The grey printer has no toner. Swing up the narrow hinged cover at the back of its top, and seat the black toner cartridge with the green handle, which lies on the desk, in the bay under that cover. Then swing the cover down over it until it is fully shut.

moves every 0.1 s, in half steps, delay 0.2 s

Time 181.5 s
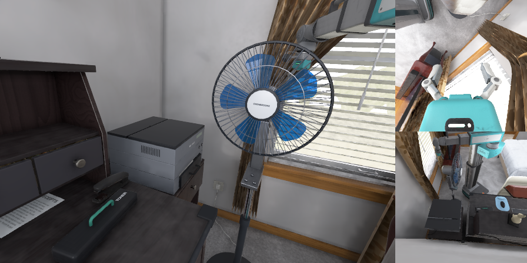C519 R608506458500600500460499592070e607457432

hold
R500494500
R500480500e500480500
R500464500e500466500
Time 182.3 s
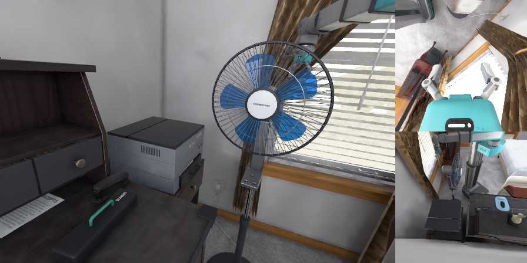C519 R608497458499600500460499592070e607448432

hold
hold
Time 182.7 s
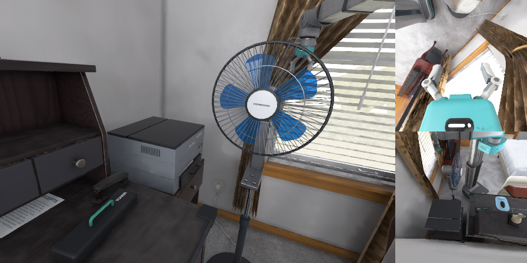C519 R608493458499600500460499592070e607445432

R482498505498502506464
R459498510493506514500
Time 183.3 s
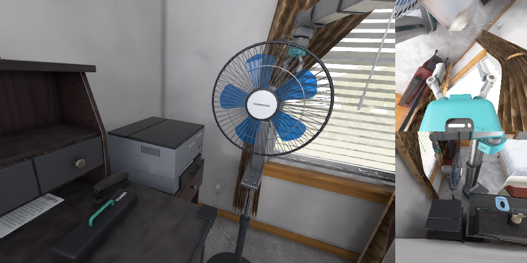C519 R595493462483598495465499594052e603445439

R398480529488514533500
R396478529490514532500
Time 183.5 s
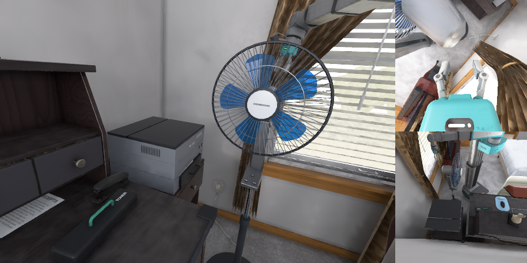C519 R587492464474596492468499595039e601445441

R396478529492514530500
R396476529495514528500
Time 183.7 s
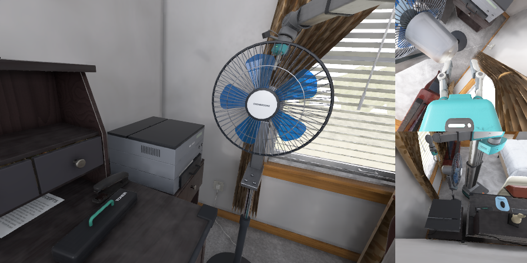C519 R576490467463592490473500596034e597445446

R394476528497514526500
R394478528497516522500
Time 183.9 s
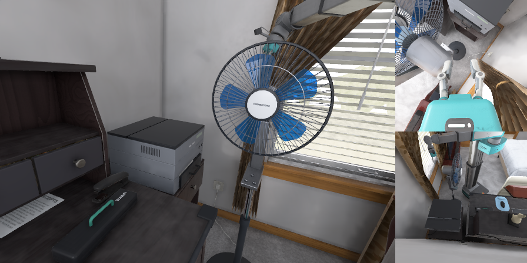C519 R565487471453588490478500598034e592445449

R394482526497516518500
R395484524499514514500
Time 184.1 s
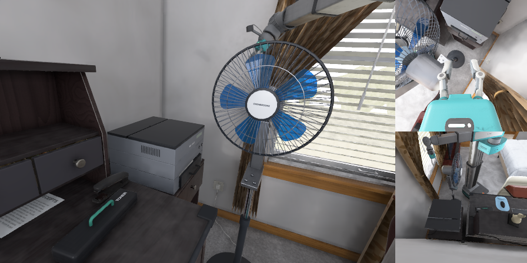C519 R551485474443582492485500599034e582445453

R395488524499514512500
R393490524500516508500
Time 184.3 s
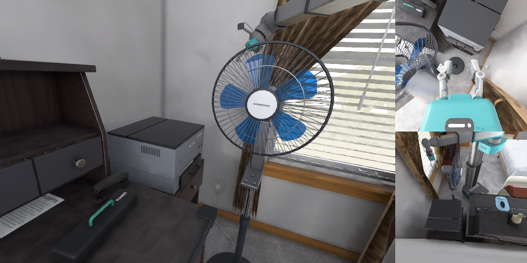C519 R543483476440580494489500599034e578445454

R393496522500516504500
R397498519500514500500
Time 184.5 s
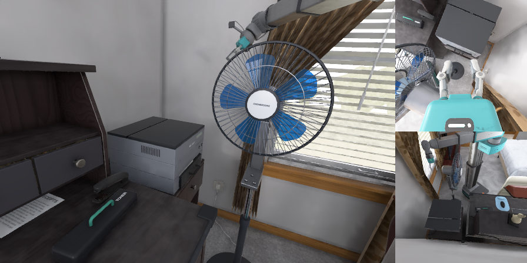C519 R528482480436577497496500600034e565445456

R397500519500514500500
R395500516502516500500
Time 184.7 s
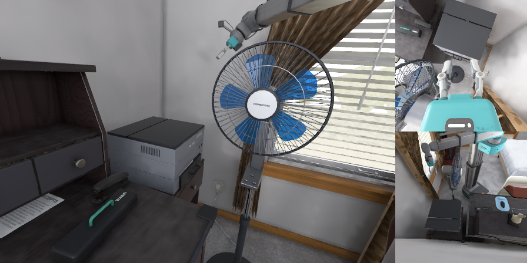C519 R517482482436577501501500600034e555445457

R393500516502516498500
R395502514500514498500
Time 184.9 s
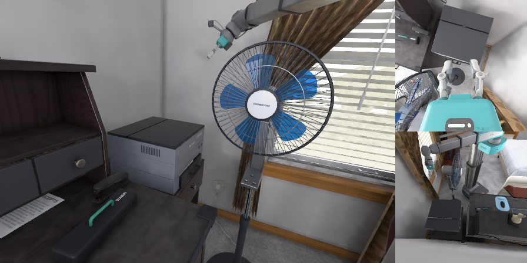C519 R508482484436577503505500600034e550445458

R395504514500514496500
R395504512498514496500
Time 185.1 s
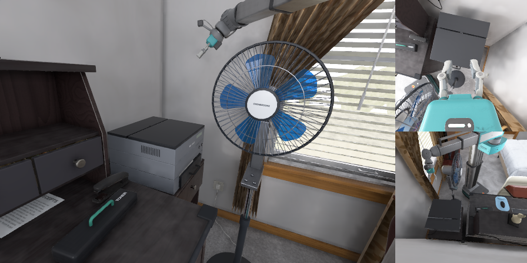C519 R497482485437577507511500599034e540445458

R393506510498514494500
R395508510498514492500
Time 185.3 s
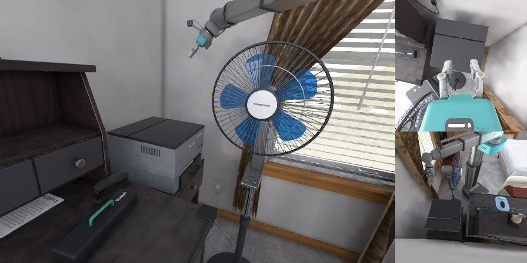C519 R483483487439579511517500598034e523445459

R395510510499514490500
R395512510497514488500
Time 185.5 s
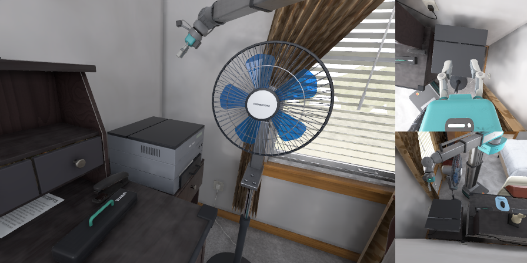C519 R474484488442580513521500598034e517445459

R395514510497516486500
R401514509497514484500
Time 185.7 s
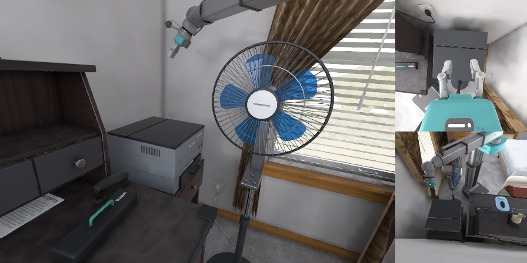C519 R460485489447583515528500596034e499445460

R422512506497510486500
R450508503497508490500
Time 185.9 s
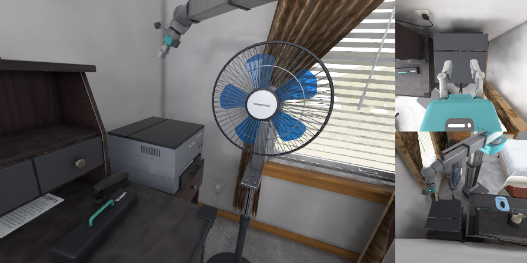C519 R451486490451586517532500595034e493445461

R478502501
R494500500
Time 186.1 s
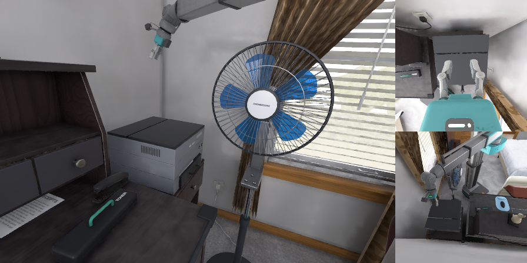C519 R444488491456588517535500594034e482445462

hold
hold
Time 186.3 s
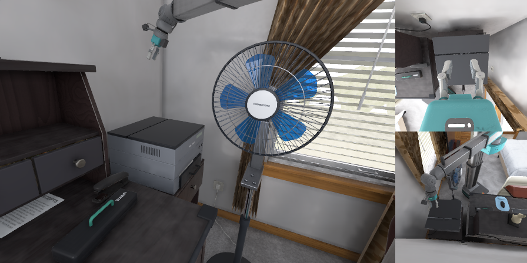C519 R442488491458589517536500593034e478445462

R500502500
R500506500
R500516500e500516502
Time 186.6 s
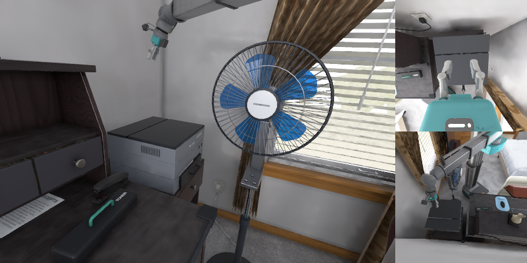C519 R442488491458589517536500593034e478445462

R500524500e500524502
R500534500e500534502
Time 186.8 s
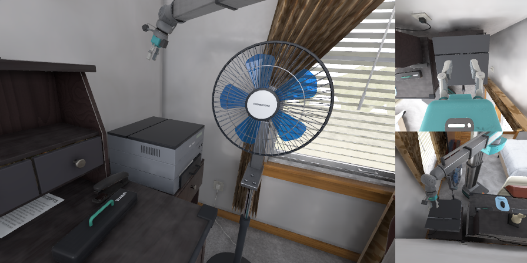C519 R442489491457589517536500593034e478445462

R500542500e500540502
R500550500e498546502
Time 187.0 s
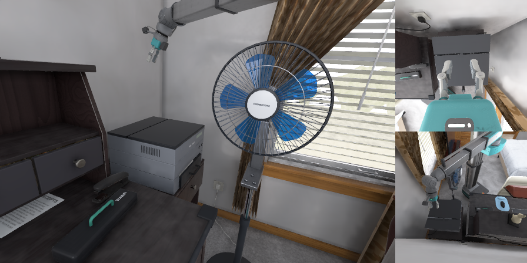C519 R442493491457589517536500593034e478450462

R500554500e496546504
R500558500e494544504
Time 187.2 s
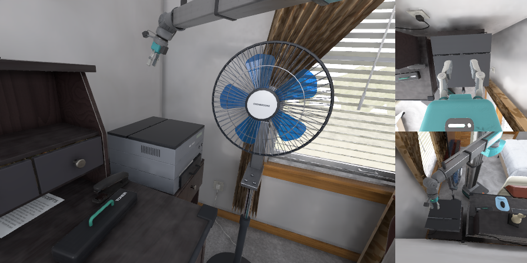C519 R442497491457589517536500593034e478452462

R500554500e496544504
R500554500e498544502
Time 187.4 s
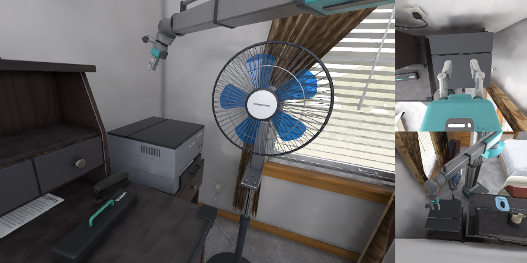C519 R442502491458589517536500593034e478457462

R500554500e500544502
R500556500e498544502
